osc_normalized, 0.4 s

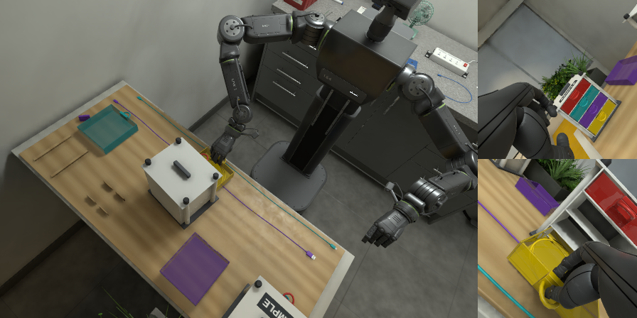R 581 -195 50, 21 0 -98, 98 7 21, 4, tips 13 31 105, 18 48 106, 2 47 105, -11 45 102, -23 42 91. L 604 331 257, 51 -3 -86, -81 31 -50, 15, tips 14 -20 90, 14 -59 92, 5 -36 62, -8 -34 55, -18 -33 50. Base. Camera 1056 99 1010, -47 -22 -85, -61 78 14

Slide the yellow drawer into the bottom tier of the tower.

[0.211, -0.019, 0.001, 0.000, 0.000, 0.000, 1.00, 0.000, 0.000, 0.000, 0.000, 0.000, 0.000, 0.002, -0.008, -0.007, 0.000, 0.000, 0.000, 0.000, 0.000, 0.000, 0.000, 0.000, 0.000, 0.000, 0.000, 0.000, 0.63, 0.000, 0.000, 0.000, 0.000, 0.000, 0.000, 0.000, 0.000, 0.000, 0.000, 0.000, 0.000, 0.000, 0.000, 0.000, 0.000, 0.000, 0.000]
